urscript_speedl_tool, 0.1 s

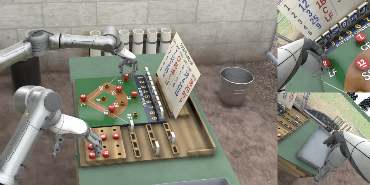R -147 849 903, 0 100 0, 98 0 18, 104, tips 9 -10 133, 25 112 135, 7 113 135, -11 113 131. L -7 1119 1761, -12 99 -3, -97 -12 -19, 22, tips 15 -31 134, 26 -69 136, 7 -68 135, -11 -47 60. Base. Camera 2039, 3 57 82, 100 -5 0

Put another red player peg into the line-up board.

speedl(in_tool([0.000, 0.000, 0.000, 0.00, 0.00, 0.00]), a=5) # right
rq_move(0) # right
set_thumb([0.000, 0.000, 0.000]) # right
set_index([0.000, 0.000, 0.000]) # right
set_middle([0.000, 0.000, 0.000]) # right
set_ring([0.000, 0.000, 0.000]) # right
speedl(in_tool([0.005, 0.008, 0.024, 0.32, 0.00, -0.01]), a=5) # left
rq_move(239) # left
set_thumb([0.000, 0.000, 0.000]) # left
set_index([0.000, 0.000, 0.000]) # left
set_middle([0.000, 0.000, 0.000]) # left
set_ring([0.000, 0.000, 0.000]) # left
set_base([0.000, 0.000, 0.00])
